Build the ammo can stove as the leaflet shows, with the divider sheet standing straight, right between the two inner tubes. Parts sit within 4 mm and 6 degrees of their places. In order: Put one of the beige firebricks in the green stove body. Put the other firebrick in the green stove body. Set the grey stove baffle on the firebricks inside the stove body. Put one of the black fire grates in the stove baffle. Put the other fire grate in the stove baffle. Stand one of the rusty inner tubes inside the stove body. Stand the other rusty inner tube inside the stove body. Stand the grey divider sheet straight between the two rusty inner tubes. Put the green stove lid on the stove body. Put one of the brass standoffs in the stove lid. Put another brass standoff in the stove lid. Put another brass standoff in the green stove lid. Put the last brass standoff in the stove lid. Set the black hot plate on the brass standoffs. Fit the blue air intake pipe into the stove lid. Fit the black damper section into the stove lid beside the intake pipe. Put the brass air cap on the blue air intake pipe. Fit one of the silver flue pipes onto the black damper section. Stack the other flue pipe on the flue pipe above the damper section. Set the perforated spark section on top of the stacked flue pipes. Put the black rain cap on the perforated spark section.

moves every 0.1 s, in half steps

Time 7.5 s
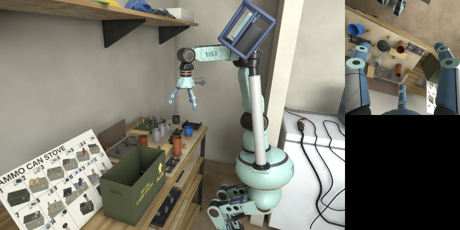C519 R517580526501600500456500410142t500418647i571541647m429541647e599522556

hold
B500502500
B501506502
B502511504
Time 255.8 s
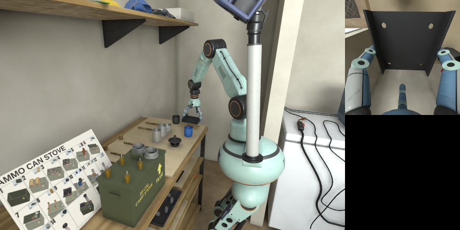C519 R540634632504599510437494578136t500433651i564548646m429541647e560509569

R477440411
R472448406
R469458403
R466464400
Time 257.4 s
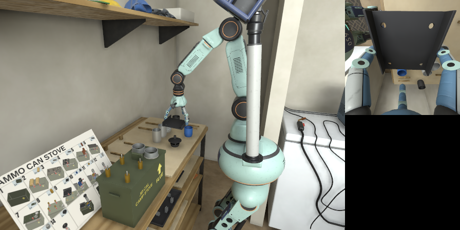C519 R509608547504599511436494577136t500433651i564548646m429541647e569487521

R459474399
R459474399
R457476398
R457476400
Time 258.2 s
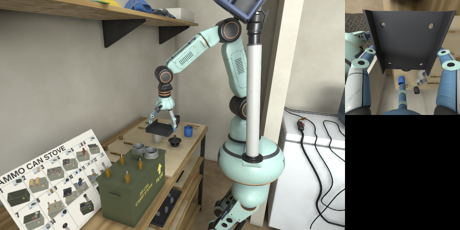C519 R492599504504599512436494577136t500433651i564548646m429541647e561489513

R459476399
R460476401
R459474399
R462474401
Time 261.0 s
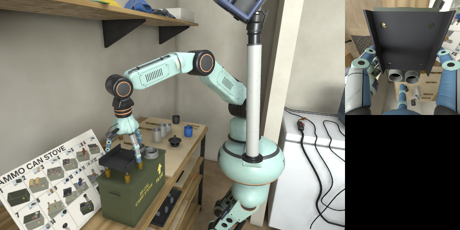C519 R461598432506599508437498577136t500433651i564548646m429541647e528520476

hold
R502498499
hold
hold
hold
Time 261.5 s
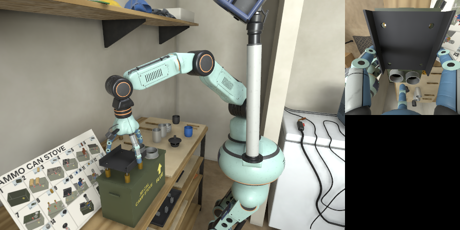C519 R462599432507599508437499578136t500433651i564548646m429541647e528521476

R500498500
R500502500498500501500
R500506500
R500506500
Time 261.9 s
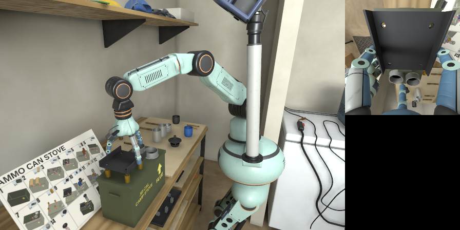C519 R462600432507599507437499578136t500433651i564548646m429541647e527521476

R500506500
R500506500
R500506500
R500506500
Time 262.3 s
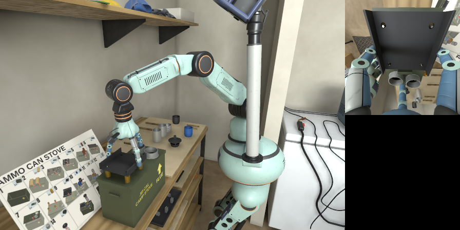C519 R462602432508599507437499578136t500433651i564548646m429541647e527522476

R500506500
R500506500
R500506500
R500506500
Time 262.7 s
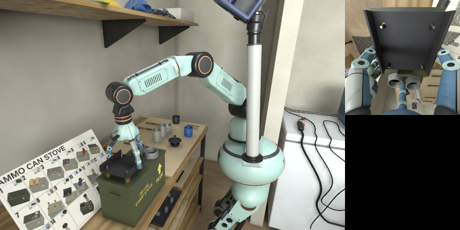C519 R461604432507599507437499578136t500433651i564548646m429541647e527522476

R501504502
R500496500
hold
hold
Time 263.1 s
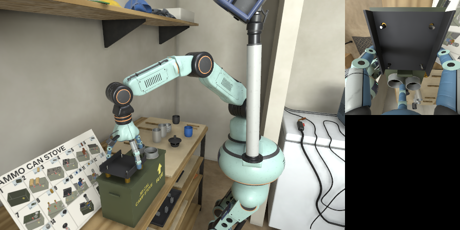C519 R461604432507599507437499578136t500434651i564548646m429541647e527522476

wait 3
R502500501500500500500t500515502i488486505
Rt500504501i497496502
Rt500499500i501501500
R500498500t500498500i501500500
R500490500
R500482500i500499501
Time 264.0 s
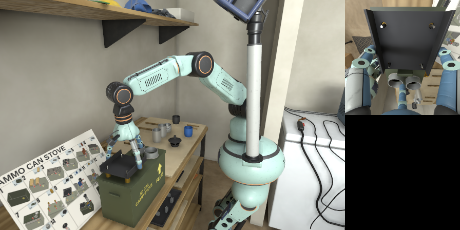C519 R462604432507599507437499578140t500431651i566550645m429541647e527522476

R500474500
R500468500
R500470500t500496499i501498500
R500476500t500492497i503495500
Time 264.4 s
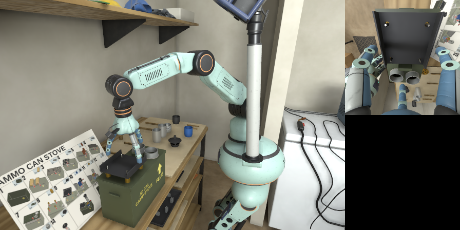C519 R462597432507599507437499578140t500430651i566549646m429541647e528520476

R500486500t500490496i504494500
R500496500t500492497i503495500
Rt500495498i502497500
Rt500497499
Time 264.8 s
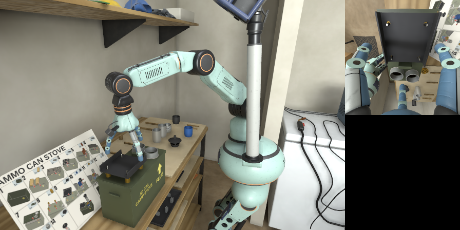C519 R462596432507599507437499578142t500420647i570542646m429541647e528520476

hold
hold
R508490514t500512500i489493500m510494500
R520482532
R529486556t500510500i490494500m510494500
